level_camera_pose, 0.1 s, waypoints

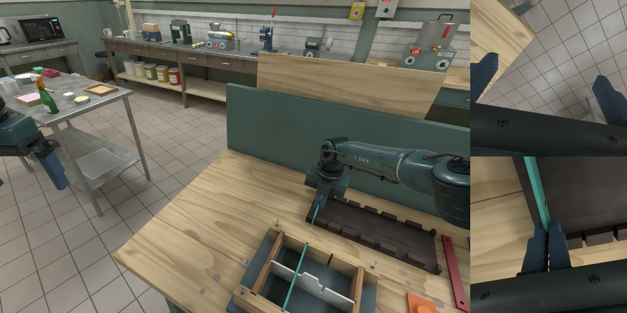R 265 544 495, 0 100 0, 87 0 -50, 3. L -371 277 304, 0 100 1, -100 0 0, 110. Base. Head 0 36. Camera 593, 0 59 81, 100 0 0
R566636374500600500587500450003 L407569326500600501400500500110 B500500500 E500500

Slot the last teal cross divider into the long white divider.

R566631374500600500587500451000 L407569326500600500400500500110 B500501500 E501498
